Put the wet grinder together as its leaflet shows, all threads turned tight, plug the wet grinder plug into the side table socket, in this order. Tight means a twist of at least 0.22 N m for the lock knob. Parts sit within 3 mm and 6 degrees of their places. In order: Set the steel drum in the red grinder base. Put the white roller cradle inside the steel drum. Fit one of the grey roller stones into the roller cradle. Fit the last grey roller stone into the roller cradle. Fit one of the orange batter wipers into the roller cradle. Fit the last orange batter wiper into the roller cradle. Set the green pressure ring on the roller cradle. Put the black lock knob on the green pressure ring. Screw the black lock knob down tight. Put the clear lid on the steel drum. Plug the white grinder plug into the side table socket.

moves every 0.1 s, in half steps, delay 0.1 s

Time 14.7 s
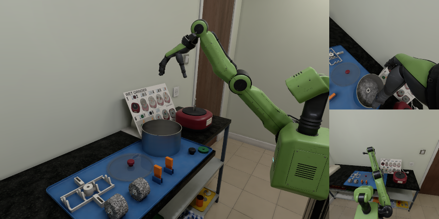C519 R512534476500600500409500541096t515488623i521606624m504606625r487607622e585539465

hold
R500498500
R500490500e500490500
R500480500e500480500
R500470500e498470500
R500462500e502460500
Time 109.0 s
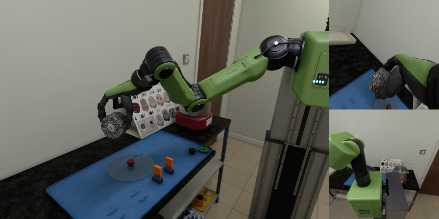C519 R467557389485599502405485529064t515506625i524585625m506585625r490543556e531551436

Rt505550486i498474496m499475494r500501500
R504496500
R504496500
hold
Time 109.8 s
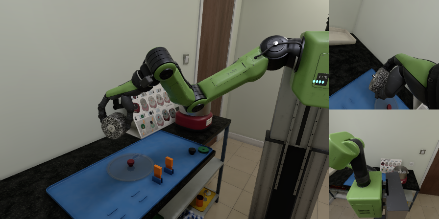C519 R468558389485599502405485529064t515506625i524585625m506585625r490544556e531551436

B478500492
B470500489
B462501486
B455501483
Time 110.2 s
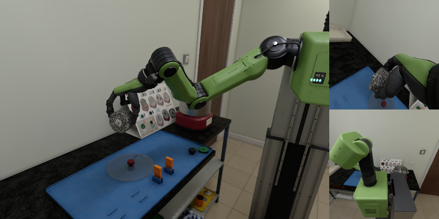C519 R471558403485599503406485531064t516506625i524585625m506585625r490544556e535551446

B449501482
B444501481
R504494501 B439501478
B435501476
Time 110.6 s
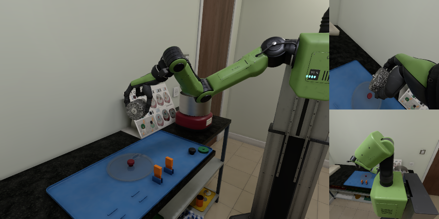C519 R480558432485599503408485537064t516506625i524585625m506585625r490544556e546551470

B431502475
B428502473
B426502474
R504494501 B426502474
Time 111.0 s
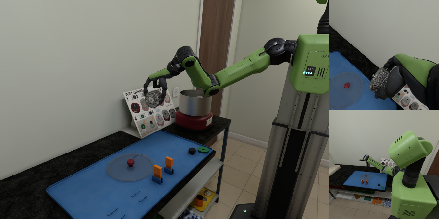C519 R495558470486599504411485544064t516506625i524585625m506585625r490544556e563551503

Rt503550487 B425502473
B426502474
B428502475
B431502475
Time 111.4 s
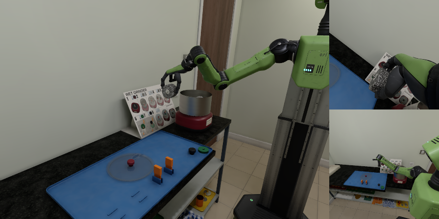C519 R513558509486599506415485550064t515506625i524585625m506585625r490544556e584551536

B433501476
B437501478
B442501479
B448501480
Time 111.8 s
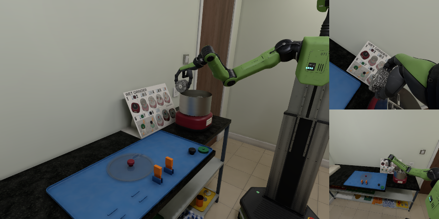C519 R532558542486599506419485556064t515506625i524585625m506585625r490544556e605551565

B454501484
R499496494 B460501486
B468501489
B475500492
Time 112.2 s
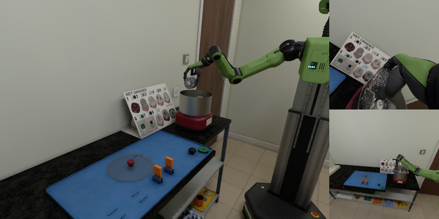C519 R545557562486599507421485560064t515506625i524585625m506585625r490544556e621551585

B483500495
R500498496 B491500496
hold
hold
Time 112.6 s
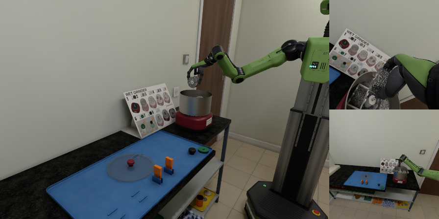C519 R552557571487599507422485561064t515506625i524585625m506585625r490544556e628551592

hold
hold
hold
hold
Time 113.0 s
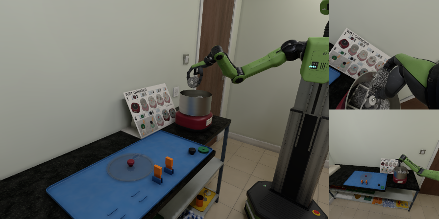C519 R551558571487599507422485561064t515506625i524585625m506585625r490544556e628551592

hold
Rt502550487m500475494
hold
hold
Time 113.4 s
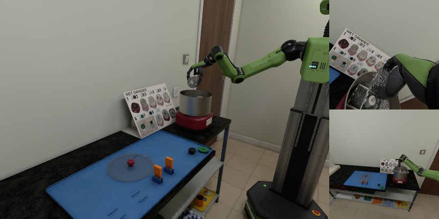C519 R551558571487599507422485561064t515506625i524585625m506585625r490544556e628551592

R492510487497498492500
R483530474494496485500
R485560474494496487500t506550487
R494584483497498492500
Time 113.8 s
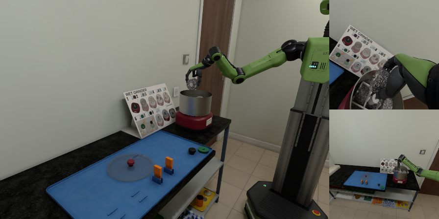C519 R549562568494600504420492560064t513506625i524585625m506585626r490544556e627551588

R499598494497500494500
R502592502
R504556501
R504518498
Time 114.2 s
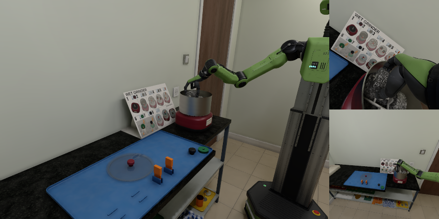C519 R549580567497600503420496560064t514506625i524585625m506585626r490544556e631557586

hold
hold
hold
hold
R500494500
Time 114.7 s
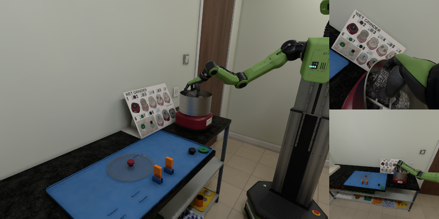C519 R549583566497600503420496560064t514506625i524585625m506585626r490544556e632559587

hold
R500494500t506550486
hold
hold
R502494500
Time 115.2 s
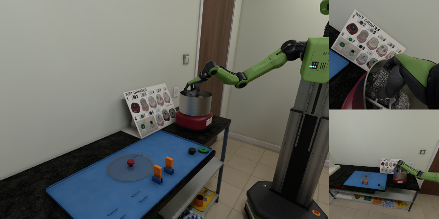C519 R549583567497600503420496560064t515506625i524585625m506585626r490544556e631558587

R502496500500502498500
R500500498497504494500
R500504498497506494500
R500506498
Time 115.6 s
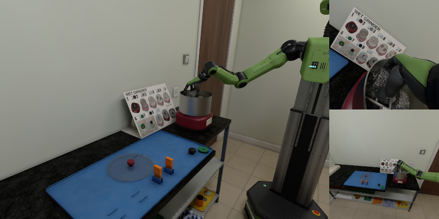C519 R548584566499600502421498562064t515506625i524585625m506585626r490544556e631558586

R502508500500500498500
R504508500
R502506500
R502508498
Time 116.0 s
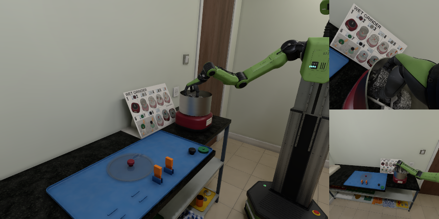C519 R549586567501600502422500562064t516506625i524585625m506585626r490544556e631558585

R502508498
R502508500
R502506500
R502506498
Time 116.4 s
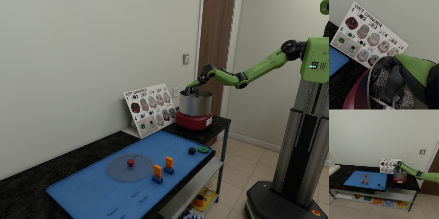C519 R548589567501600502422500562064t516506625i524585625m506585626r490544556e631559585

R502506498500500500500
R500508500
R500508500500502498500
R502508500
